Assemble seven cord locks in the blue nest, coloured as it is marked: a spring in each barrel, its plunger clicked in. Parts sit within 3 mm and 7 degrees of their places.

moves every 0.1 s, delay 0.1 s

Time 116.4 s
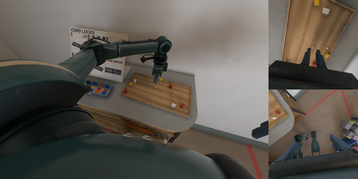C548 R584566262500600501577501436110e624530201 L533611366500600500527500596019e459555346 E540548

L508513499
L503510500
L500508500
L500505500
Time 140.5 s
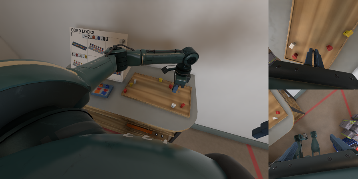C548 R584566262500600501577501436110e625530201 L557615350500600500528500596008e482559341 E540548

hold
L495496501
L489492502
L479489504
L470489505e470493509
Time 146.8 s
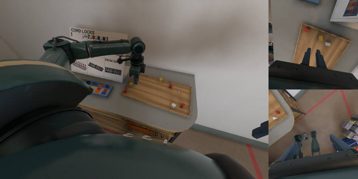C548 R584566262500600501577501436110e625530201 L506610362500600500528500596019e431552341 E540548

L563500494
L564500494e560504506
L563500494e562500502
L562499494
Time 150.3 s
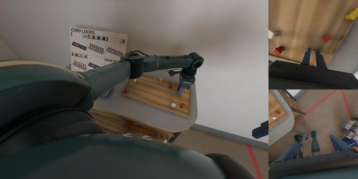C548 R584566262500600501577501436110e624530201 L569625356500600500528500596015e498561333 E540548

hold
hold
hold
L500497500
L500492500
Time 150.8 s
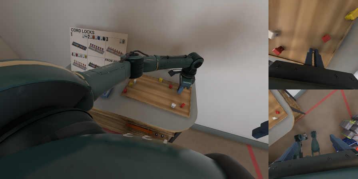C548 R584566262500600501577501436110e625530201 L569625356500600500528500596008e498561333 E540548

L500485500
L500480500e498488505
L500479500
L500483500
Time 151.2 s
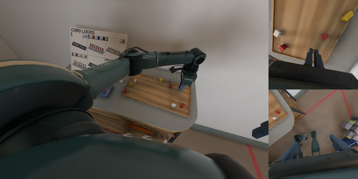C548 R584566262500600501577501436110e625530201 L569619356500600500527500596008e497558335 E540548

L500489500
hold
hold
hold
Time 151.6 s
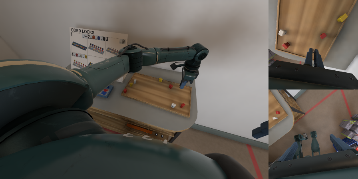C548 R584566262500600501577501436110e625530201 L569614356500600500528500596008e497556336 E540548

L495497500
L489493500
L479489502
L470489502
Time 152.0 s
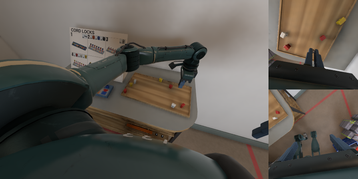C548 R584566262500600501577501436110e624530201 L566612356500600501528499596008e494556337 E540548

L458491503499500501500
L451494503
L443497504
L438499504499500500500e438498509
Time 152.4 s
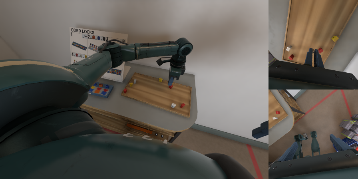C548 R584566262500600501577501436110e624530201 L548608358500600501528499596008e477556343 E540548

L436500504e436496504
L436501504e438495499
L437501505e441494494
L436501505
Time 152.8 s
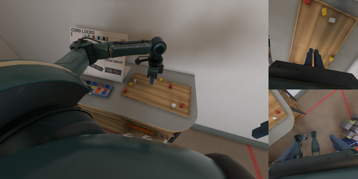C548 R584566262500600501577501436110e625530201 L522608360501600501528499596008e451555345 E540548

L436500505
L437500505499500500500
L437500505
L437500505
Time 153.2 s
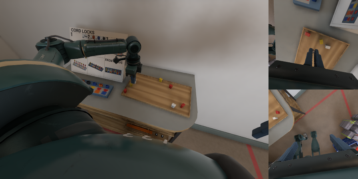C548 R584566262500600501577501436110e625530201 L495608362501600501528499596008e426551339 E540548

L440500505
L444500505
L451500504
L459501503
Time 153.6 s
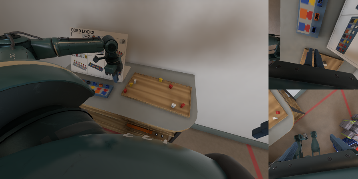C548 R584566262500600501577501436110e625530201 L471608364500600501528499596008e408543328 E540548

L468504503
L476508502
L485512501
L492513501
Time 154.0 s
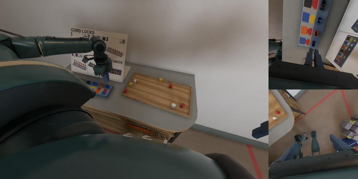C548 R584566262500600501577501436110e625530201 L458611365500600500528500596008e400539321 E540548

L496510501
L498507500
L500504500
L501502500
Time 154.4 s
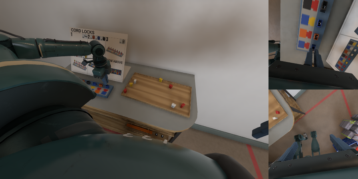C548 R584566262500600501577501436110e625530201 L457614365500600500528500596008e400538320 E540548

hold
hold
L500500500
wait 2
L500503500
L500505500500499500500
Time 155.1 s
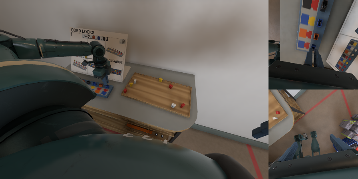C548 R584566262500600501577501436110e625530201 L457615365500600500528500596008e400539320 E540548

L500506500
L500506500
L500506500
L500506500
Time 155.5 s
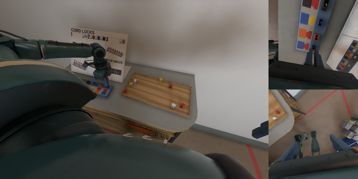C548 R584566262500600501577501436110e625530201 L457617365500600500527500596008e401539321 E540548

hold
hold
hold
L500501500
L499502500500500500516
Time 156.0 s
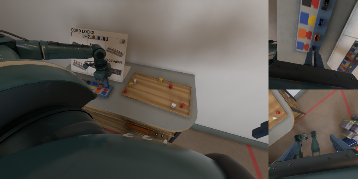C548 R584566262500600501577501436110e625530201 L457619365500600500527500596008e401539321 E540548

hold
hold
hold
hold
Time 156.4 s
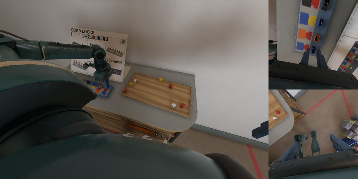C548 R584566262500600501577501436110e625530201 L457619365500600500527500596024e401539321 E540548

L500496500
L501491500
L505483501500499500500
L510478501500497500500
L518481502500494500500
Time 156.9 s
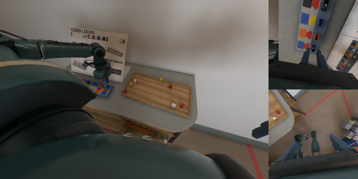C548 R584566262500600501577501436110e625530201 L457617365500600500527500596024e401539321 E540548

L526487503499492500500
L534494505499489500500
L542498506500486500500
L546500506500484501500e532515526
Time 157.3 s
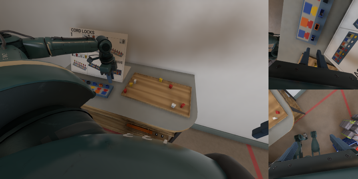C548 R584566262500600501577501436110e625530201 L465610366500600500518500598024e405542326 E540548

L546500505500485501500
L542500505501486500500
L535501504500488500500
L527504504500491500500
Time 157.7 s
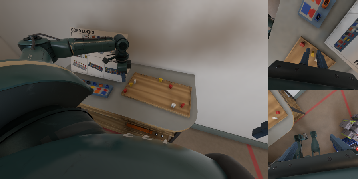C548 R584566262500600501577501436110e624530201 L486609369500600500493500600024e419548336 E540548

L520508503500493500500
L512512502
L506512501500498499500
L503511500
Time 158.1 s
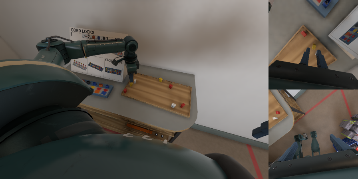C548 R584566262500600501577501436110e624530201 L495612370499600500483500598024e427551339 E540548

L501508500
L500504500
hold
L499501500
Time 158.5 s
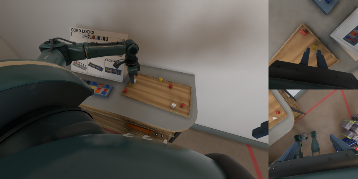C548 R584566262500600501577501436110e625530201 L496616370500600500482501598024e428553339 E540548

hold
L500500500
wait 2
L497504501500502500500
L495508502501503500500
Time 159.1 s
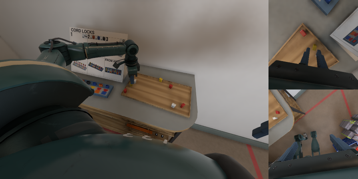C548 R584566262500600501577501436110e625530201 L496616370500600500482500598024e427553339 E540548

L495511502
L499511501500501500500
L500509500
L500506500
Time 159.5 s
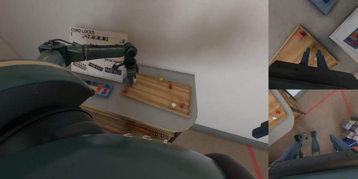C548 R584566262500600501577501436110e625530201 L494620371500600500485500599024e427554339 E540548

L500503500
hold
L500501500
L500501500500500500476
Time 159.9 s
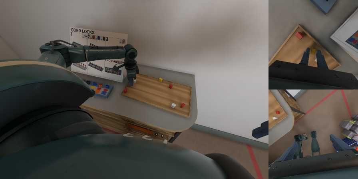C548 R584566262500600501577501436110e625530201 L495621371500600500485500599024e427554339 E540548

hold
hold
hold
L500499500
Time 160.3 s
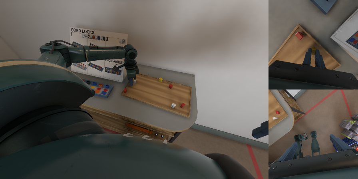C548 R584566262500600501577501436110e625530201 L494622371500600500485500599013e427554339 E540548

L500494500
L500488500
L500482500
L500479500
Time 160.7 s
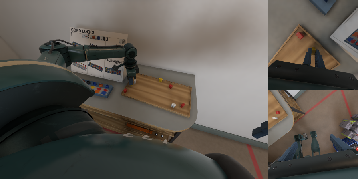C548 R584566262500600501577501436110e625530201 L494619371500600500485500599013e427553339 E540548

L500481500
L500486500
L500492500
hold
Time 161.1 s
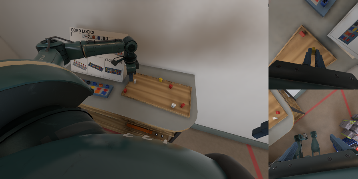C548 R584566262500600501577501436110e625530201 L494612371500600500485500599013e426551339 E540548

hold
hold
L496497501500501500500
L489493501
L478489503500502500500
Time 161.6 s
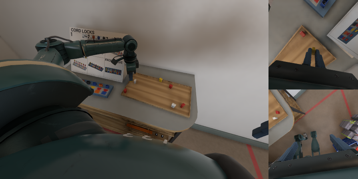C548 R584566262500600501577501436110e625530201 L494611371500600500486500599013e426551339 E540548

L469488504500504500500
L458490506500505500500
L450494506500506500500
L441497508500507500500
